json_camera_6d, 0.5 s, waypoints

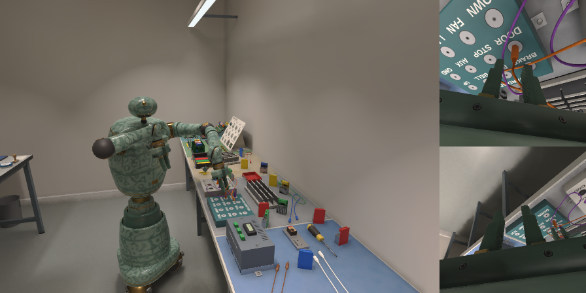R -285 113 1385, 29 94 15, 38 -26 89, 26. L 30 236 1438, 28 95 11, 54 -25 81, 27. Base. Camera 730, -1 -96 -28
{"right": {"position": [-0.285, 0.113, 1.385], "rotation": [-0.880, 0.201, 0.431, 0.376, -0.262, 0.889], "gripper": 0.026}, "left": {"position": [0.030, 0.236, 1.438], "rotation": [-0.796, 0.167, 0.582, 0.536, -0.250, 0.806], "gripper": 0.027}, "base": [0.000, 0.000, 0.000]}

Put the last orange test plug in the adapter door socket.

{"right": {"position": [-0.282, 0.112, 1.389], "rotation": [-0.881, 0.194, 0.431, 0.376, -0.266, 0.888], "gripper": 0.026}, "left": {"position": [0.023, 0.127, 1.471], "rotation": [-0.816, 0.043, 0.576, 0.549, -0.253, 0.796], "gripper": 0.027}, "base": [0.000, 0.000, 0.000]}
